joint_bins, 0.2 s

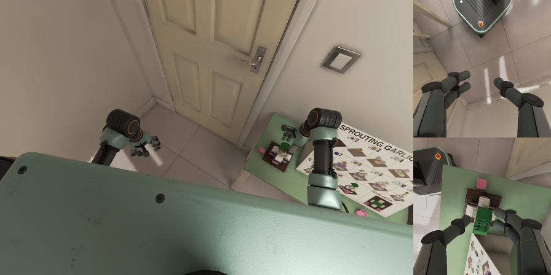R joints 8 13 96 18 -101 9, 468 -291 889, 4 7 -100, 99 -13 3, 40, tips 0 -29 146, 12 29 147, -12 28 147. L joints -18 25 125 25 -103 -34, 318 309 908, 0 0 -100, -67 74 0, 42, tips 0 30 146, 12 -29 147, -12 -28 146. Torso joints 831. Base. Camera 113 12 1571, 43 8 -90, 19 -98 0

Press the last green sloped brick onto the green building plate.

123 120 140 104 116 148 82 128 128 128 128 128 128 128 128 128 128 128 128 128 128 128 84 128 128 128 128 128 128 128 128 128 128 128 128 128
